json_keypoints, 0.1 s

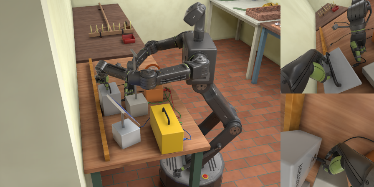R 493 43 881, 11 92 -38, 12 -39 -91, 8, tips 16 31 124, 16 64 125, 6 44 74, -10 40 65, -21 39 59. L 607 100 999, -8 -4 -100, -37 93 0, 16, tips 15 -25 124, 15 -69 125, 7 -43 74, -10 -41 66, -21 -39 59. Base. Camera 331 1621 1891, 3 -85 -53, -100 -2 -3
{"right": {"points": [480.7, -67.2, 925.6, 491.7, 48.7, 893.1, 495.1, 38.0, 867.9], "thumb": [15.7, 31.3, 123.5], "index": [16.0, 64.1, 124.7], "middle": [6.2, 43.7, 73.8], "ring": [-9.8, 40.1, 65.4], "little": [-21.4, 38.8, 59.3]}, "left": {"points": [617.3, 104.6, 1118.9, 600.9, 117.0, 999.4, 614.0, 83.5, 999.5], "thumb": [15.4, -25.0, 124.4], "index": [15.3, -68.6, 125.5], "middle": [6.6, -43.3, 73.6], "ring": [-9.5, -40.7, 65.6], "little": [-21.0, -39.5, 59.4]}, "base": [0.0, 0.0, 0.000]}

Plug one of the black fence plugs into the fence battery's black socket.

{"right": {"points": [480.6, -56.6, 919.9, 488.3, 59.4, 887.0, 491.7, 48.6, 861.5], "thumb": [14.7, 27.3, 124.5], "index": [15.0, 66.1, 125.7], "middle": [6.6, 43.7, 73.3], "ring": [-9.8, 40.1, 66.4], "little": [-21.4, 38.8, 60.3]}, "left": {"points": [617.2, 104.7, 1119.0, 600.8, 116.9, 999.4, 613.9, 83.7, 999.5], "thumb": [15.6, -24.9, 124.4], "index": [15.2, -68.4, 125.4], "middle": [6.5, -43.4, 73.3], "ring": [-9.6, -40.7, 64.9], "little": [-20.7, -39.4, 59.4]}}
